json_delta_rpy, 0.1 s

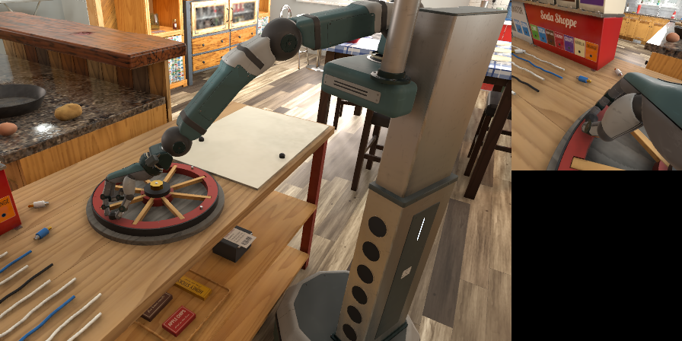R 247 750 54, -33 46 -82, 80 61 3, 8, tips 16 31 125, 16 63 125, 7 45 63. Base. Camera -560 927 617, 69 -53 -49, -58 -81 5

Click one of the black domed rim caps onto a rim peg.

{"arm": {"position": {"x": 0.0, "y": 0.4, "z": -0.6}, "grip": 0.00}}
